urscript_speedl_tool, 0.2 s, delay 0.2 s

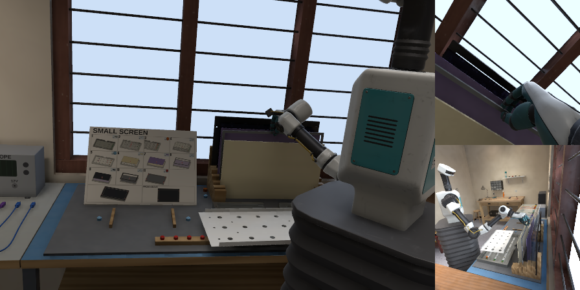R 261 312 1508, -8 87 49, -15 -50 85, 1, tips 15 39 124, 25 54 126, 6 55 125, -10 40 60, -21 40 55. Base. Camera 1433, 2 25 97, 100 -8 0

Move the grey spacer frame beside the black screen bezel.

speedl(in_tool([-0.002, 0.092, -0.175, 0.27, 0.01, 0.01]), a=5)
rq_move(255)
set_thumb([0.000, 0.000, 0.000])
set_index([0.000, 0.000, 0.000])
set_middle([0.000, 0.000, 0.000])
set_ring([0.000, 0.000, -0.009])
set_little([-0.002, 0.004, -0.006])
set_base([0.000, 0.000, 0.00])
